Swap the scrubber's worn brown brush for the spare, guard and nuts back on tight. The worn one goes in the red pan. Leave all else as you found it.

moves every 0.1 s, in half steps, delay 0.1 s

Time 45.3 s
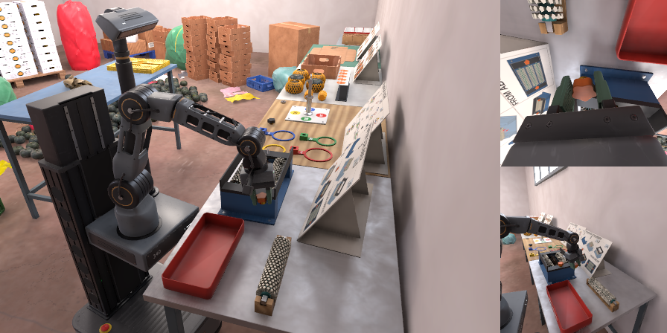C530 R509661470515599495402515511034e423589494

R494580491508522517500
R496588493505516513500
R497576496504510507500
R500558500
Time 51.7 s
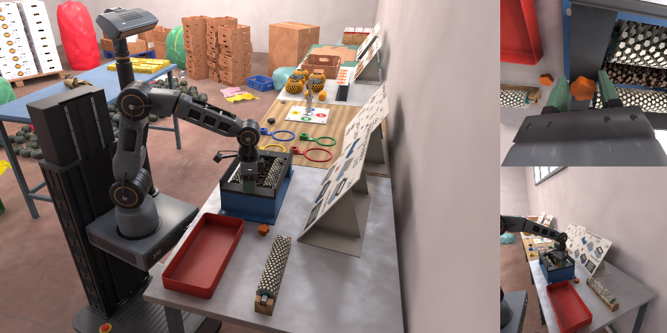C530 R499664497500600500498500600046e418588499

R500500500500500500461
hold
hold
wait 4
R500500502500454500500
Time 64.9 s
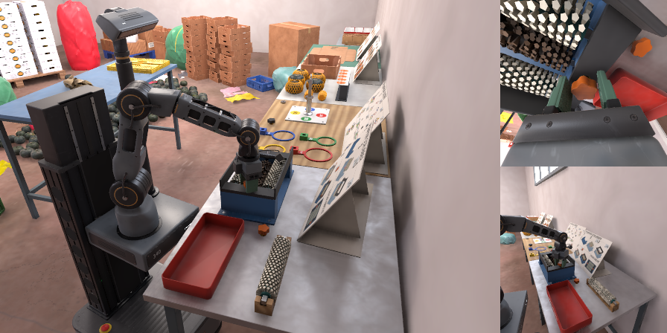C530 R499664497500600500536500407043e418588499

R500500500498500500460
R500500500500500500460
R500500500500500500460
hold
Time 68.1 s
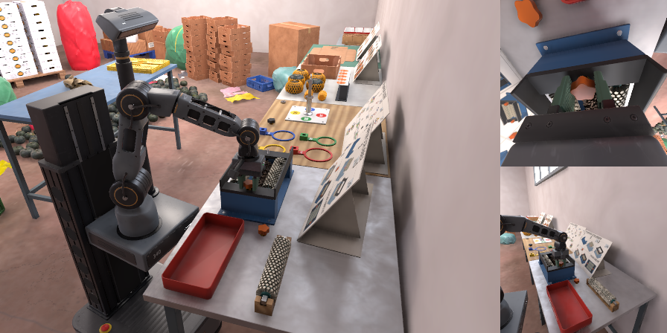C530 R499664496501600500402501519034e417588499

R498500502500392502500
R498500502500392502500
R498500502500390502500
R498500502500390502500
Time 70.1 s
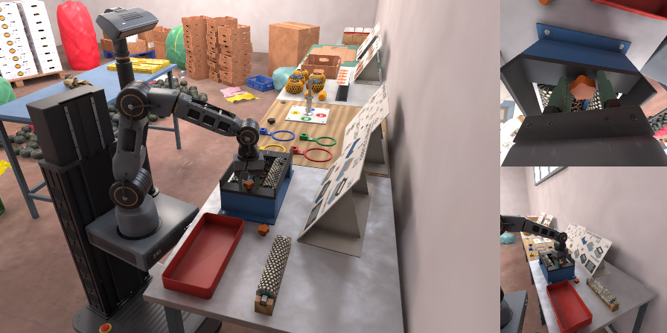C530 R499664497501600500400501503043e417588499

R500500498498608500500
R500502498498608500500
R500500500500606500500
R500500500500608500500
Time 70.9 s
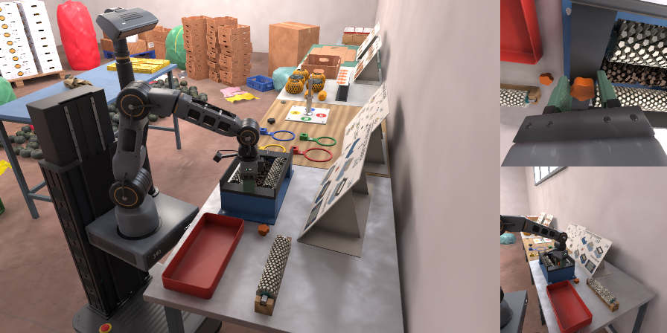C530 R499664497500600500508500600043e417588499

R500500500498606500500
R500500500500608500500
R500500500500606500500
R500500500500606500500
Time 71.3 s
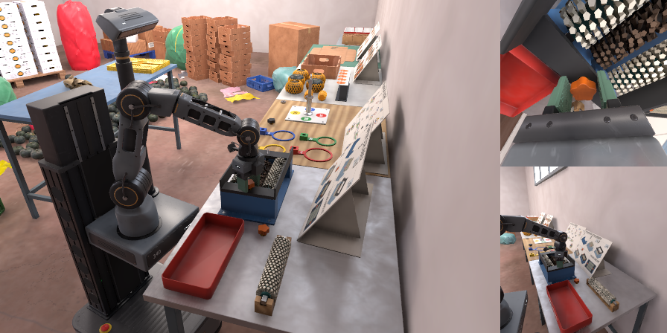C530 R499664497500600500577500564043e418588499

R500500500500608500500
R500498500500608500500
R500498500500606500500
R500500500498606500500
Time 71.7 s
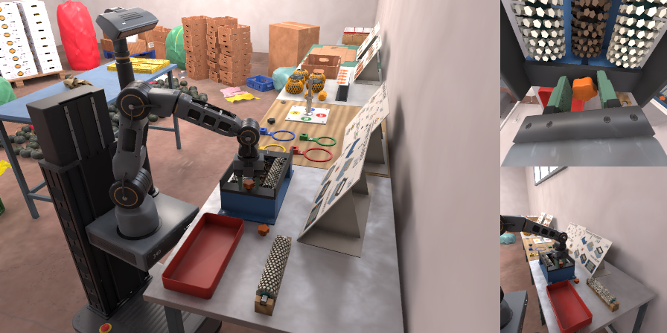C530 R499664497500600500599500488043e418588499

R500500500498608500500
R500500500500608500500
R500500500500598500500
R500500500500562500500
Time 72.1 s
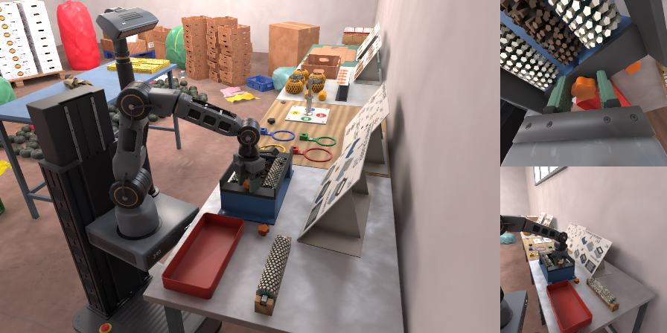C530 R499663497500600500560500420043e418588499

hold
hold
R500500500500500500460
R500500500500500500460
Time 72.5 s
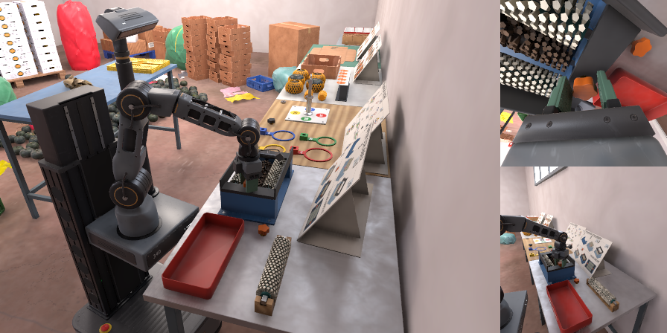C530 R499663497500600500536500407043e418588499

R500500500500500500460
R500500500500500500460
hold
hold
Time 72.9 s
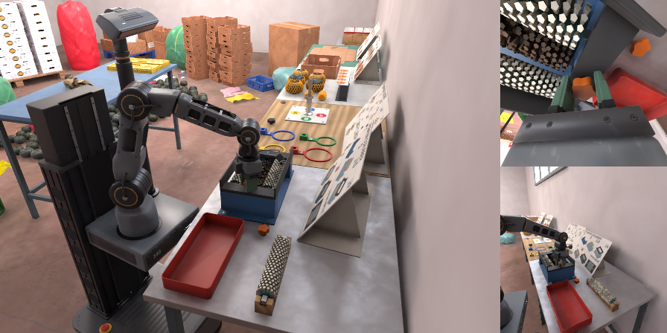C530 R499663496500600500536500407034e418588499

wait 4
R498500502500454500500
R498500502500410500500
R498500502500394500500
R498500502500392500500
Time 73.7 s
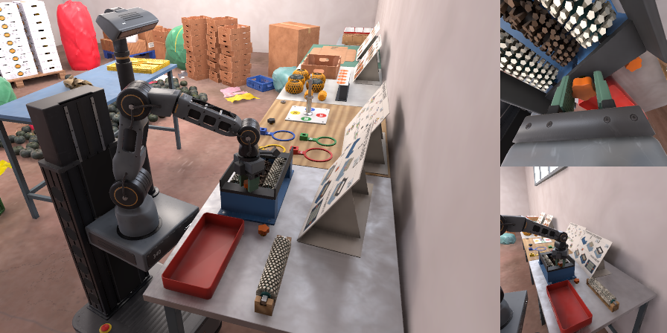C530 R499663496500600500571500429034e418588499

R498500502502390500500
R498500502502390500500
R498500502502392500500
R498500502502392500500
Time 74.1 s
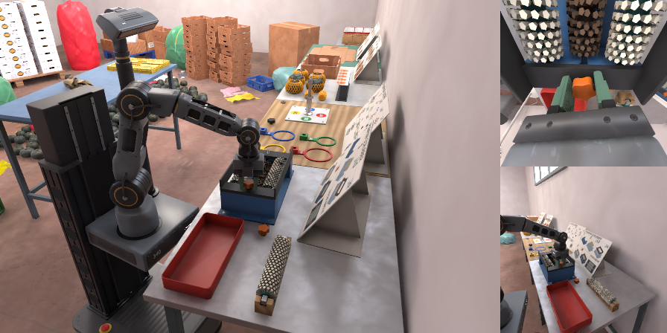C530 R499663496500600500600500502034e418588499

R498500502502392500500
R498500502502392502500
R498500502502390502500
R498498502502390500500
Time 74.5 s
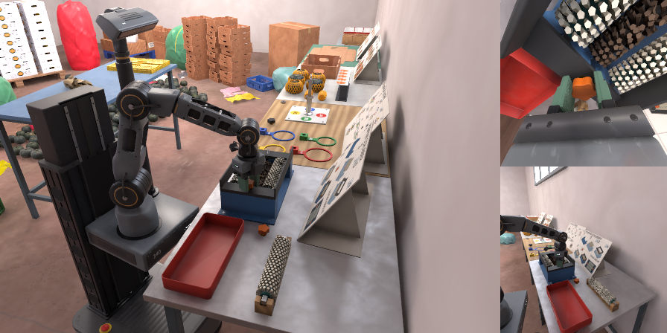C530 R499663496500600500568500574034e417588499

R498498502502392502500
R498498502502392502500
R498498502502392502500
R498498502502392502500
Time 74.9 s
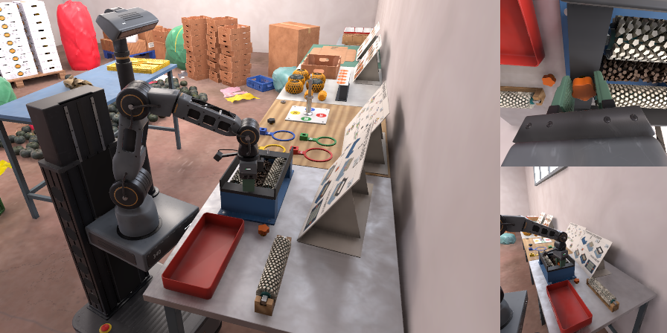C530 R499663496500600500494500600034e417588499

R498498502502390502500
R498498502502390502500
R498498502502392502500
R498498502500392502500
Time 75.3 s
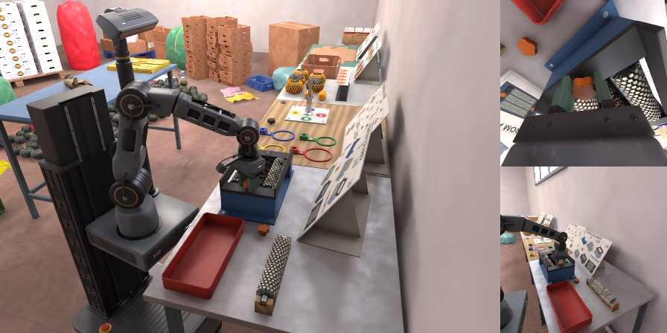C530 R499663496501600500424501565034e417588499

R498498502500392502500
R498498502500390502500
R498498502500390502500
R498498502500392502500
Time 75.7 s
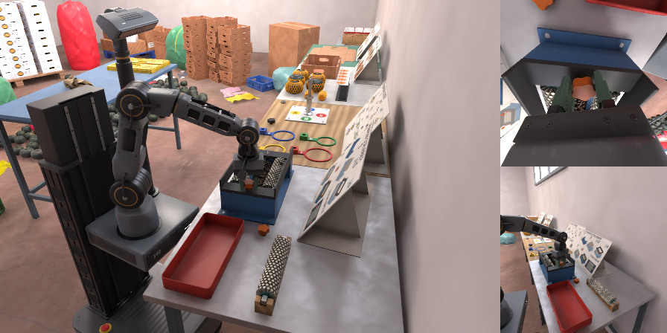C530 R499663496501600500401501489034e417588499

R498498502500392502500
R498498502500400502500
R498494502500436502500
R498488502
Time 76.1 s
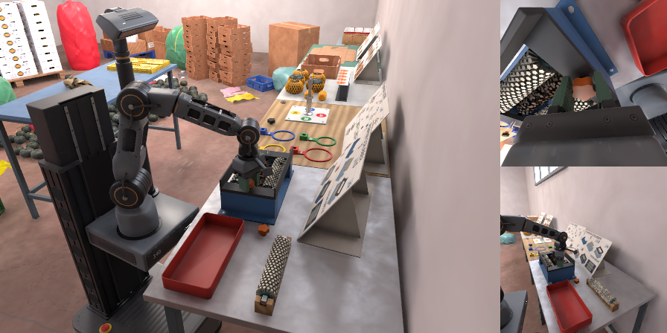C530 R499663496500600500434500425034e417588499

R498490502
hold
hold
R498480502
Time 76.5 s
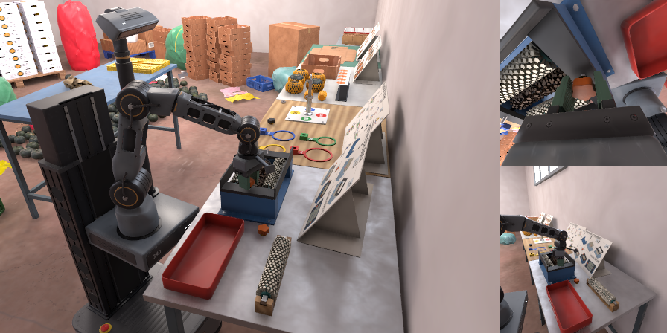C530 R499662496500600499437500422034e417588499

R498462500
R499448494502502498500
R503448485501508496500
R505462473501516494500
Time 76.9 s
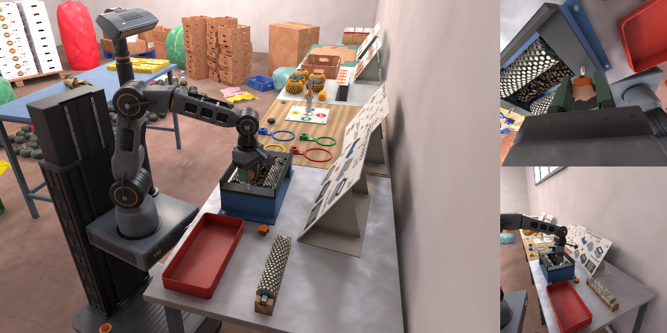C530 R499653496501600500436501423034e415587499

R506480460500524492500
R508494449500530490500
R507498445500534488500
R509500443500534488500
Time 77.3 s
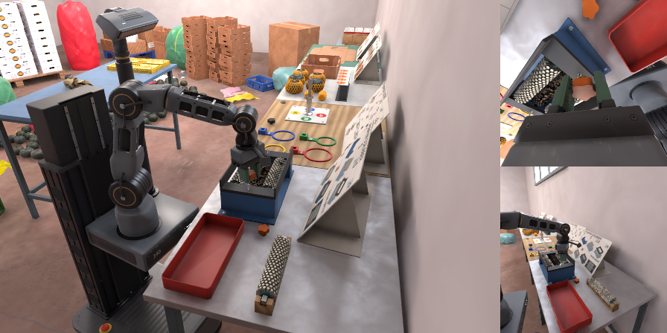C530 R500649486508600500423506437034e413587498

R509498443500534488500
R509498443499534486500
R507498443497534486500
R507500443498534488500
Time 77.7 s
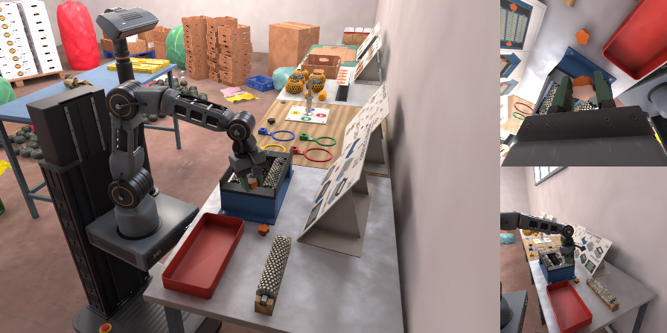C530 R502649474517598497410514459034e412587497

R509500443500534488500
R509502443501534487500
R507508445502534491500
R505524456502534500500
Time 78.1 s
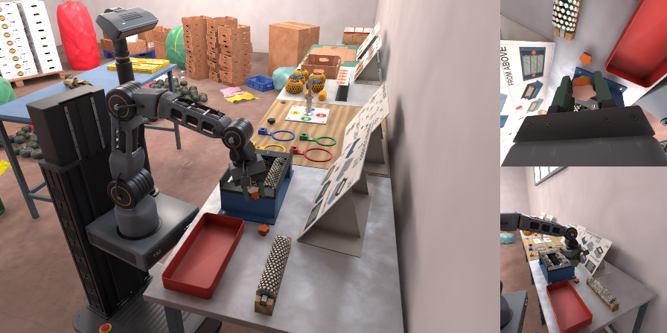C530 R504650462524597492404522483034e413587495

R501542465506532507500
R499558476509530514500
R497566484512530518500
R498570488512528520500
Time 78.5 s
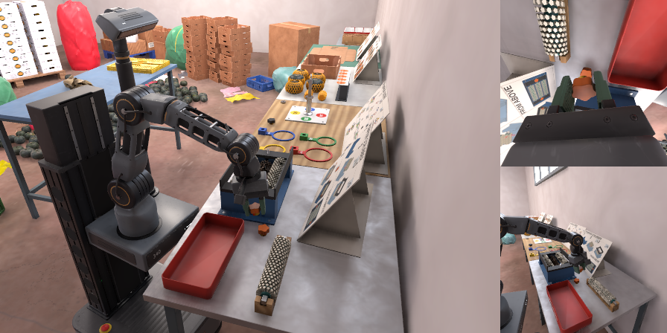C530 R504660455515599492402516508034e419589492

R498572490512526518500
R498582492510522516500
R499586494506516511500
R499574496503508505500
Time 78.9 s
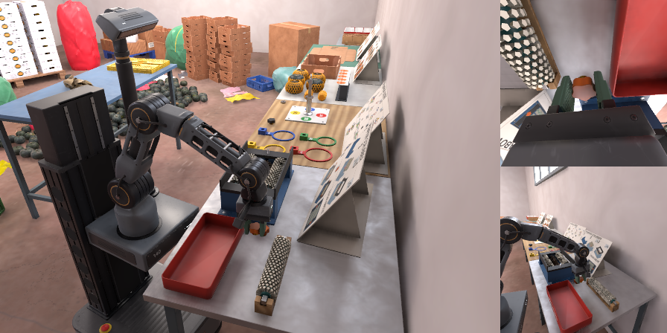C530 R503677453501600499404502526034e430593486

R498556498
R498536500
R500524500
hold
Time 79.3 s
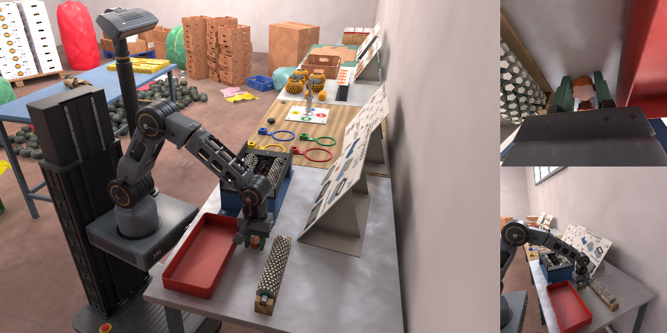C530 R503688452500600500404500529034e435596483

R500502500
hold
hold
R500502500500500500516
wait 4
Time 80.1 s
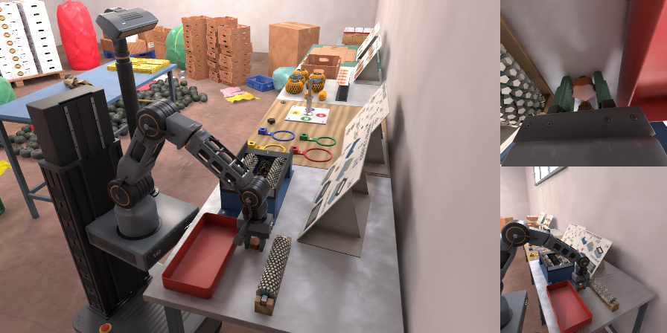C530 R503689452500600500404501529037e436597483

hold
hold
hold
R500482500
R500462500
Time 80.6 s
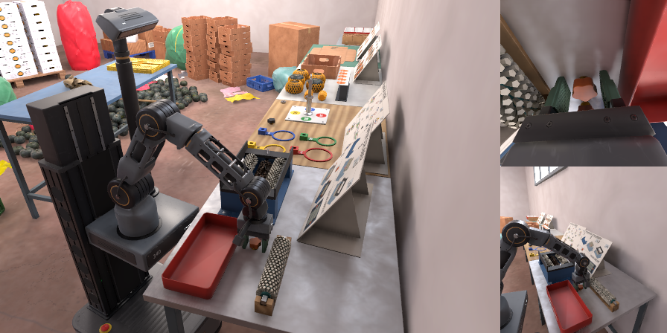C530 R503689452500600500404500529050e436597483

R501436504500500498500
R502416508499500494500
R502406518495500487500
R501404526492500479500
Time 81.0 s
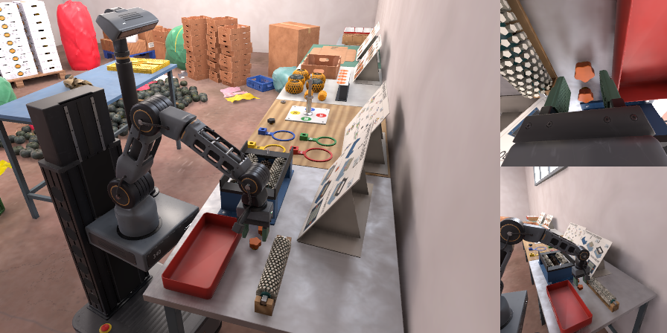C530 R503676453502600499404503529050e430593486

R501404536491500475500
R503410546493500475476
R504428567498500478500
R499450586501500485500
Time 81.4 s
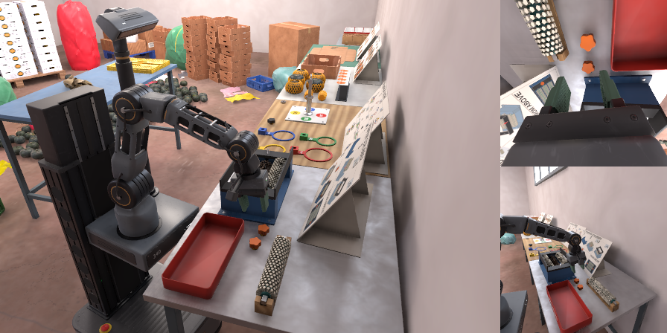C530 R504655461520598493406521528050e416588494

R498472598504498491500
R497486605507498496500
R498494607510500498500
R498496607510498498500
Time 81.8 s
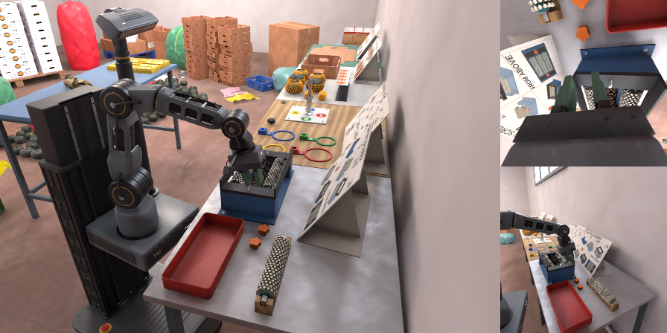C530 R504647481528596495408528528026e407586499

R495496605510498498500
R495496605508498500500
R489498606507498503500
R483504604506500507500
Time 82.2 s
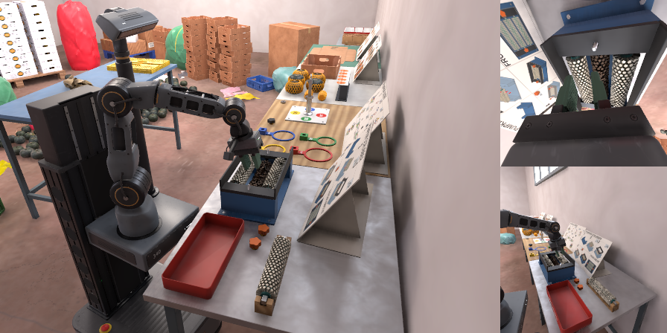C530 R503646504529596501408527529026e404586500

R465510597503500516500
R451518588501500526500
R445522571498500531500
R446524556494498532497
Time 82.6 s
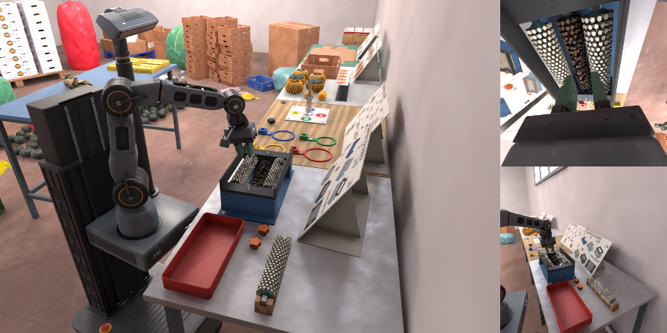C530 R495648526519598503406517529026e405586502

R459532537495498524500
R474544522497500517500
R488546511
R497544505
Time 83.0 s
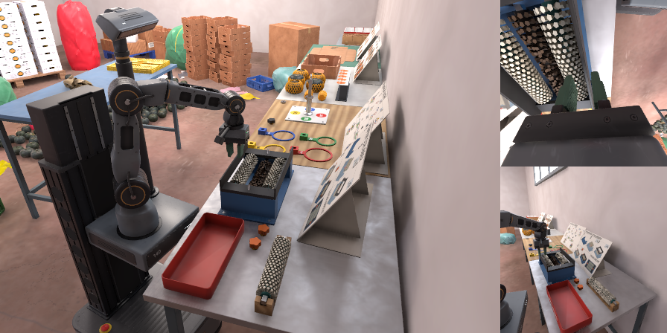C530 R486655534501600500404501529025e409586504

R498540500
R500532498
R500518500
hold
